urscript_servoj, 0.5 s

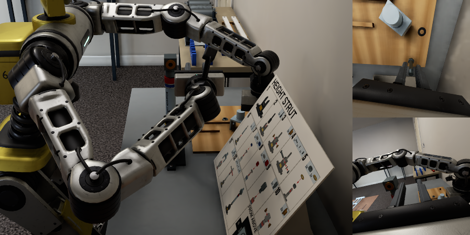R joints 45 55 -46 117 -36 42 -69, 386 -49 291, 1 100 0, 100 -1 0, 30. L joints 92 -4 -123 38 -61 72 116, 578 34 60, 0 0 -100, 98 -18 0, 22. Torso joints 333. Base. Camera 308 -1038 669, 3 89 -46, 100 -3 0
servoj([0.7865, 0.9665, -0.8116, 2.0397, -0.6262, 0.7298, -1.2025]) # right
rq_move(185) # right
servoj([1.6143, -0.0661, -2.1543, 0.6712, -1.0634, 1.2544, 2.0333]) # left
rq_move(204) # left
set_torso([0.333])
set_base([0.000, 0.000, 0.0000])

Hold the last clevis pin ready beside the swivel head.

servoj([0.7855, 0.9666, -0.8113, 2.0396, -0.6259, 0.7300, -1.2033]) # right
servoj([1.6137, -0.0669, -2.1553, 0.6713, -1.0631, 1.2532, 2.0339]) # left
rq_move(255) # left
